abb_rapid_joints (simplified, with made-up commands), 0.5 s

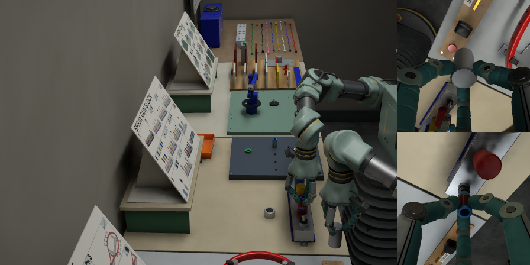R joints 112 -20 -100 64 -96 101 55, 427 212 117, 1 0 -100, -100 9 -1, 12, tips 0 -14 146, 13 7 146, -12 7 147. L joints 120 74 -96 111 -127 139 40, 379 423 172, 0 0 -100, 57 82 0, 26, tips 0 21 146, 18 -10 146, -18 -10 146. Torso joints 299. Base. Camera 693 1539 1037, 2 -89 -46, -100 0 -5
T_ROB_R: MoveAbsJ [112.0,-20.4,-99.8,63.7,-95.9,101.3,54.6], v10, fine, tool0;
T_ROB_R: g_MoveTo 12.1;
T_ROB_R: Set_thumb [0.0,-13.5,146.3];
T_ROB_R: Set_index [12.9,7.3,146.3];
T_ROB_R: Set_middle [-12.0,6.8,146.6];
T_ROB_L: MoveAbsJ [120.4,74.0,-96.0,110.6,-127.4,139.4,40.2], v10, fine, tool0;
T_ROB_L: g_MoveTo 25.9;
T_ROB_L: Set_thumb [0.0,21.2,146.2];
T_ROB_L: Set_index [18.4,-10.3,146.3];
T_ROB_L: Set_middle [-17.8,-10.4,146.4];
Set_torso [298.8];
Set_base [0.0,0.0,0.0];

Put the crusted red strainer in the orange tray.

T_ROB_R: MoveAbsJ [113.4,-0.5,-102.7,79.2,-99.2,99.3,50.4], v300, fine, tool0;
T_ROB_R: g_MoveTo 0.1;
T_ROB_R: Set_thumb [0.0,-4.4,142.0];
T_ROB_R: Set_index [2.3,1.2,140.3];
T_ROB_R: Set_middle [-1.1,0.5,140.4];
T_ROB_L: MoveAbsJ [120.5,74.0,-96.0,110.5,-127.4,139.5,40.1], v10, fine, tool0;
T_ROB_L: g_MoveTo 11.5;
T_ROB_L: Set_thumb [0.0,5.9,139.3];
T_ROB_L: Set_index [-1.9,1.2,135.3];
T_ROB_L: Set_middle [2.3,1.3,134.5];
Set_base [-0.2,0.1,0.0];
